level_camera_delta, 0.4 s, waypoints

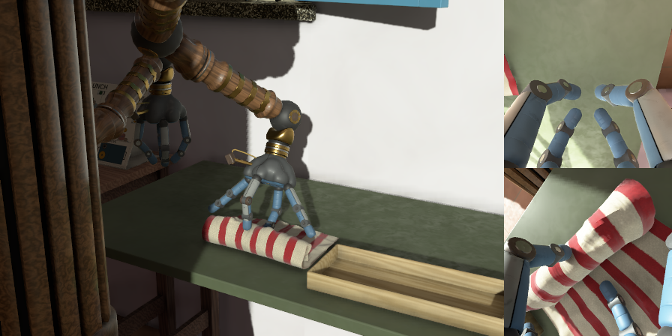R 9 624 1466, -26 89 -37, 50 45 74, 66, tips 0 -45 178, 143 0 160, 0 40 179, -146 0 158. L -246 516 1695, 0 100 0, -98 0 -21, 35, tips 0 27 179, 27 0 179, 0 -27 179, -28 0 179. Base. Camera 675, 0 31 95, 100 1 0

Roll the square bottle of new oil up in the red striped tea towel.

R490494486530500479516t500494500i502500498m500509500r501500501 L500500500499500500499t500500500i501500500m500500500r500500500 B500500500
